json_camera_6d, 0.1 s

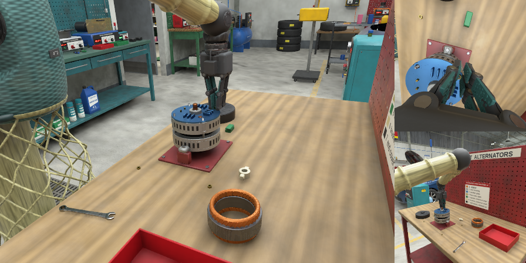R 60 -88 827, 5 91 41, 88 16 -45, 9. Camera 424, -4 -90 -42
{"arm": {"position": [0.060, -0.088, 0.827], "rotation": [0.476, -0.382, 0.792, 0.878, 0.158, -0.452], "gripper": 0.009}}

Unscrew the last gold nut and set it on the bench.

{"arm": {"position": [0.055, -0.089, 0.829], "rotation": [0.045, -0.423, 0.905, 0.998, -0.022, -0.060], "gripper": 0.006}}
